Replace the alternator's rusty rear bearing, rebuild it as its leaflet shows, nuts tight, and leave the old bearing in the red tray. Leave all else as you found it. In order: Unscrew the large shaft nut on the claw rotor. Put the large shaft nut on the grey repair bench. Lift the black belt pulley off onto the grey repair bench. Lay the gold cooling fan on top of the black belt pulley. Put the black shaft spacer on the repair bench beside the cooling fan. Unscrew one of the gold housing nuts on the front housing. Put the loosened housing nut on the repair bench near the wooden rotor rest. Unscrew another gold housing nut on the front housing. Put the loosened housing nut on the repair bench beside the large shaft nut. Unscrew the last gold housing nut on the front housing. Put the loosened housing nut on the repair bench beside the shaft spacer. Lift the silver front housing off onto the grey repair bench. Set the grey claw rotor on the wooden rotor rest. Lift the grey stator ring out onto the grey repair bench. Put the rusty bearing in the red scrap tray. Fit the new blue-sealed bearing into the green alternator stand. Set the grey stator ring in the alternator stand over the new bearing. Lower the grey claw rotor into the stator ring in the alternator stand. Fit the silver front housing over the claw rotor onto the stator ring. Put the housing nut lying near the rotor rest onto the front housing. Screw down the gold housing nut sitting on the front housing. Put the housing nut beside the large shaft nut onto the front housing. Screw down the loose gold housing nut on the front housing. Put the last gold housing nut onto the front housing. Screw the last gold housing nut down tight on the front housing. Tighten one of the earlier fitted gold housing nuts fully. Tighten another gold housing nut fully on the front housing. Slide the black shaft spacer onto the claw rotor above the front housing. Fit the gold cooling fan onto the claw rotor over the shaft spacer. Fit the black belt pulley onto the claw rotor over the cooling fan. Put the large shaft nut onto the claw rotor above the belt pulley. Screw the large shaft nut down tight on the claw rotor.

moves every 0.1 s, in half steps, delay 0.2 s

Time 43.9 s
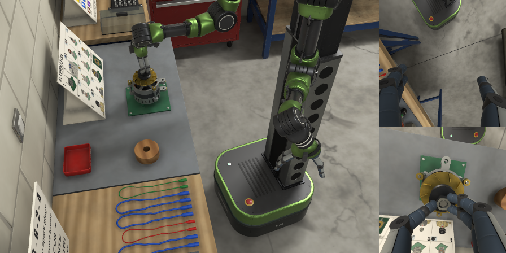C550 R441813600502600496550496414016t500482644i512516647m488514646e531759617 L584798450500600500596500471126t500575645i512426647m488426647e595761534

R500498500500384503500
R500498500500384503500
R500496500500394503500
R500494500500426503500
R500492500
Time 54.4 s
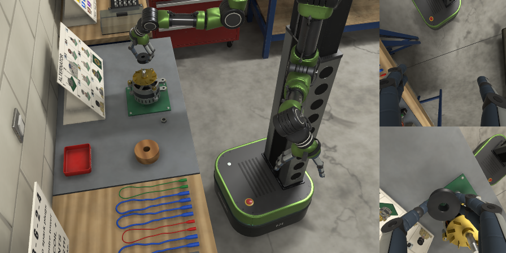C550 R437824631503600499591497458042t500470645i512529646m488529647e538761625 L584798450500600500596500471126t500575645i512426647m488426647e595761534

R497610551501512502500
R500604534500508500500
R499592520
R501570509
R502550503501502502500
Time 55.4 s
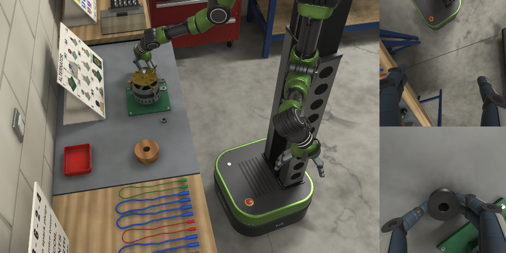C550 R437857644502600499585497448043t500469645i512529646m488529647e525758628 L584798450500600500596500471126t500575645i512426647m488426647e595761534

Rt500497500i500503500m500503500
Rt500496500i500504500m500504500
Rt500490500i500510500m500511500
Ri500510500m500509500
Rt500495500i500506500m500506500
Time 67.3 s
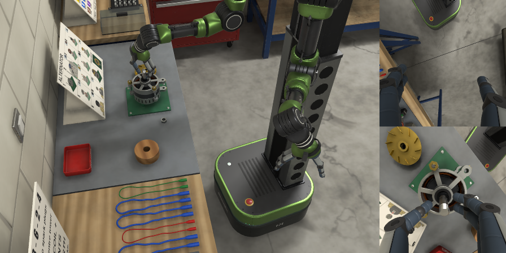C550 R441822600503600498585496448038t500472646i512527647m488527647e536760619 L584798450500600500596500471126t500575645i512426647m488426647e595761534

Rt500505500i500495500m500494500
Rt500505500i500495500m500494500
R501500502500502500500t500505500i500495500m500495500
Rt500505500i500495500m500494500
R503500500500500500500t500501500i500495500m500494500
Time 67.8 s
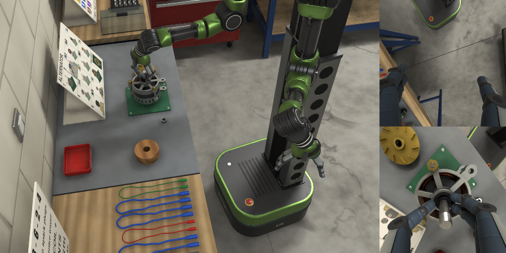C550 R441825600503600498585497448024t500479646i512521647m488520647e535760619 L584798450500600500596500471126t500575645i512426647m488426647e595761534

Rt500503499i500498499m500497499
Rt500507497i500496498m500495498
Rt500509497
Rt500507498m500496498
hold
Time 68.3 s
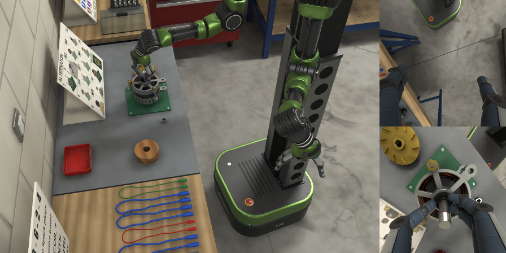C550 R441825600503600498585497447021t500480646i512518646m488517647e536760619 L584798450500600500596500471126t500575645i512426647m488426647e595761534

Rt500507498
R503492500
R503480500
R501456502
R501434502i500495499m500495498
R501420502t500507498m500494498
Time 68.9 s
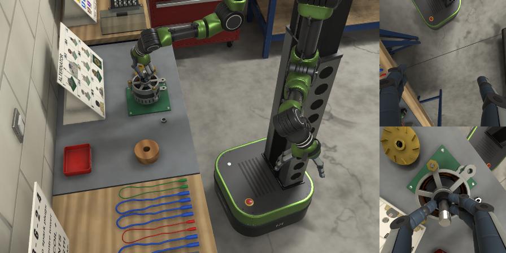C550 R441822600503600499585497447020t500481645i512518646m488518647e536760619 L584798450500600500596500471126t500575645i512426647m488426647e595761534

R501418502t500508497i500494498m500493498
R506434508500502500500
R511456522500508500500t500510497i500492498m500492498
R523486543500516500500
R531514564500522500500
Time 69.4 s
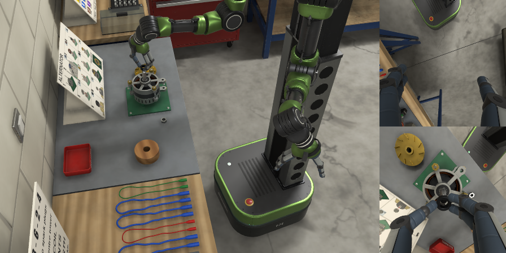C550 R441808601503600498584497446019t500482645i512518646m488518646e536761619 L584798450500600500596500471126t500575645i512426647m488426647e595761534

R541538582500530500500i500492497m500491497
R547558594500534500500
R549572597500536500500
R548584596500534500500
R545592591500534500500
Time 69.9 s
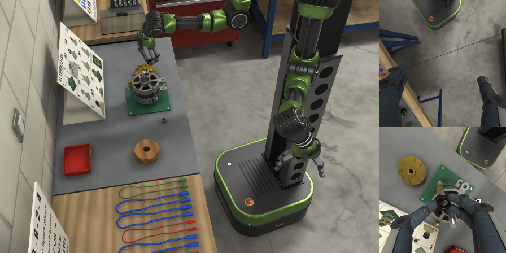C550 R449816617502600497571496430019t500482645i512518646m488517647e545762623 L584798450500600500596500471126t500575645i512426647m488426647e595761534

R541600586500532500500
R539608575502528499500
R535612566503524500500
R529612551503518500500
R521606537501514502500
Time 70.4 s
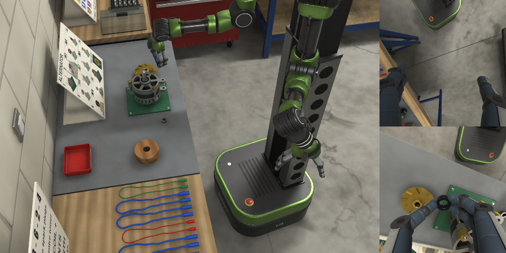C550 R457837635502600497554496416019t500482645i512518646m488517647e550762625 L584798450500600500596500471126t500575645i512426647m488426647e595761534

R512588521
R506566513
R503546505
R501530502
R503518500
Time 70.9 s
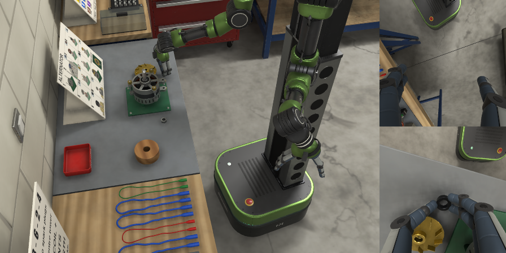C550 R460856640502600497548496413019t500482645i512518646m488517647e545762625 L584798450500600500596500471126t500575645i512426647m488426647e595761534

hold
hold
hold
hold
R503502500t500506498i500494498m500494498
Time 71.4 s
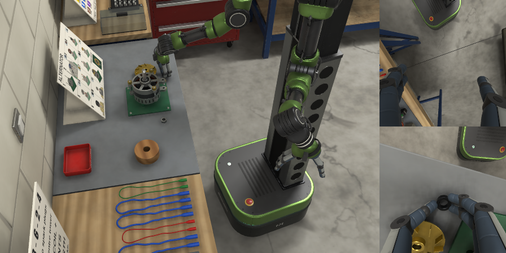C550 R460857640501600497548497413018t500482645i512518646m488517647e544762625 L584798450500600500596500471126t500575645i512426647m488426647e595761534

R503500500499502498500t500502499i500498499m500498499
Rt500499500i500501500m500501500
R503498500t500498500i500502500m500502500
Rt500496500i500503500m500503500
Rt500495500i500504500m500505500
Rt500493501i500505500m500506500
Rt500494501m500504500
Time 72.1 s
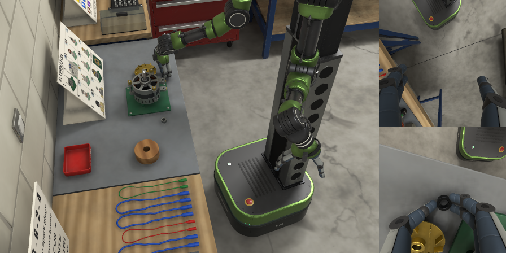C550 R460857640502600497548497412025t500479645i512521646m488521647e544762625 L584798450500600500596500471126t500575645i512426647m488426647e595761534

R503496500t500495501
R503486500
R500470500t500504500i500495500m500495500
R496446498i500495500
R487424495500502500500t500506500
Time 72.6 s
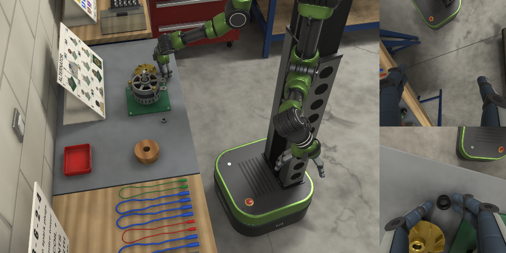C550 R460856640502600497548496412036t500472646i512525647m488525647e545762625 L584798450500600500596500471126t500575645i512426647m488426647e595761534

R466406487500506500500t500504499m500497499
R445398478500508500500t500501500
R426402464500512500500m500499500
R413410454499514498500
R410424439499516498500
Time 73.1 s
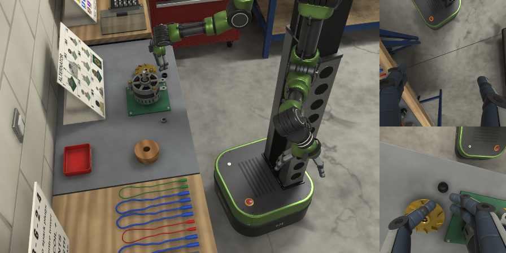C550 R453839637501600497545497411024t500479645i512521646m488520646e543762625 L584798450500600500596500471126t500575645i512426647m488426647e595761534

R409434427497516500500
R417446414498518501500
R423454402498520501500t500501500
R435466391500520500500
R446476386499518498500
